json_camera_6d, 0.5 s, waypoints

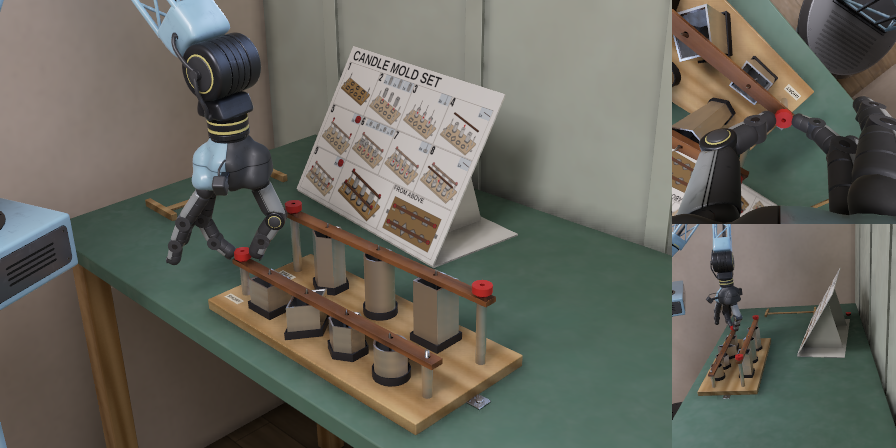R -143 32 1393, 5 90 43, -99 -1 14, 20, tips 0 -23 176, 30 98 175, 0 20 177, -30 102 173. Base. Camera 719, -5 -90 -43
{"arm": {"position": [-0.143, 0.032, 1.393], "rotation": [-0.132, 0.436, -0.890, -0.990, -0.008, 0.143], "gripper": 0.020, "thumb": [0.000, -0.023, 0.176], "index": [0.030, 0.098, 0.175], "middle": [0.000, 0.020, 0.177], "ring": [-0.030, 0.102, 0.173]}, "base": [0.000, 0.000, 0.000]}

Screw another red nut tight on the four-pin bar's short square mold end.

{"arm": {"position": [-0.143, 0.032, 1.393], "rotation": [-0.292, 0.427, -0.856, -0.955, -0.083, 0.285], "gripper": 0.005, "thumb": [0.000, -0.012, 0.172], "index": [0.030, 0.094, 0.176], "middle": [0.000, 0.006, 0.172], "ring": [-0.030, 0.096, 0.176]}, "base": [0.000, 0.000, 0.000]}
